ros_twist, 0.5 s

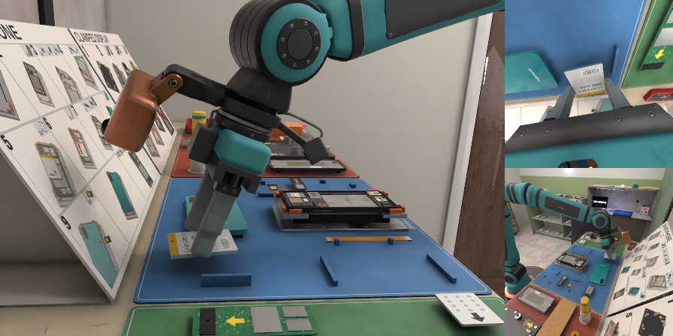R 766 220 41, 36 5 -93, -16 99 0, 57. Camera 751 679 240, -9 -96 -26, -100 8 3

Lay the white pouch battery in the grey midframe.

twist: {linear: {x: -0.190, y: -0.126, z: 0.053}, angular: {x: 0.00, y: -0.01, z: -0.14}}
gripper: {position: 0.055}
